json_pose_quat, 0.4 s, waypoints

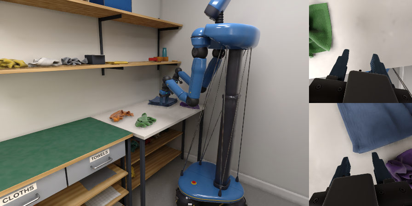R 584 -256 1006, 37 1 -93, -1 -100 -1, 50. L 438 120 953, 18 -9 -98, -35 -94 2, 50. Base. Camera -462 1514 1383, 57 -78 -25, -81 -59 1
{"right": {"position": [0.584, -0.256, 1.006], "rotation": [0.004, -0.982, 0.004, -0.190], "gripper": 0.050}, "left": {"position": [0.438, 0.120, 0.953], "rotation": [0.030, 0.979, -0.175, 0.099], "gripper": 0.050}, "base": [0.000, 0.000, 0.000]}

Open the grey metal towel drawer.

{"right": {"position": [0.584, -0.255, 1.006]}, "left": {"position": [0.438, 0.121, 0.952]}, "base": [-0.052, 0.075, -0.012]}
